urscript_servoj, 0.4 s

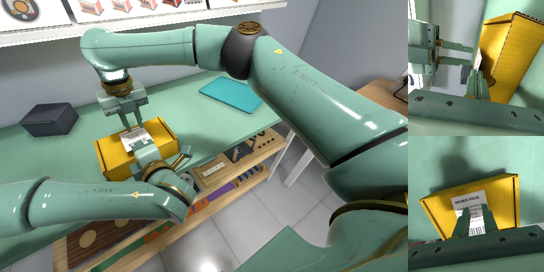R joints 112 11 -102 66 135 -102 84, 595 -53 105, 2 1 -100, 3 -100 -1, 25. L joints 92 -1 -109 109 64 -147 81, 514 -45 95, 98 6 -21, -21 -1 -98, 0. Torso joints 251. Base. Head -32 46. Camera 172 -42 436, 59 -36 -72, -52 -85 0
servoj([1.9554, 0.1869, -1.7730, 1.1575, 2.3487, -1.7750, 1.4640]) # right
rq_move(198) # right
servoj([1.6079, -0.0204, -1.9053, 1.9057, 1.1188, -2.5737, 1.4087]) # left
rq_move(255) # left
set_torso([0.251])
set_base([0.000, 0.000, 0.0000])
set_head([-0.5510, 0.7998])

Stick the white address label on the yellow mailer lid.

servoj([1.9018, 0.1361, -1.7829, 1.1117, 2.3079, -1.7470, 1.4509]) # right
servoj([1.6012, -0.0196, -1.9080, 1.9064, 1.1159, -2.5755, 1.4122]) # left
set_base([0.000, 0.000, 0.0002])
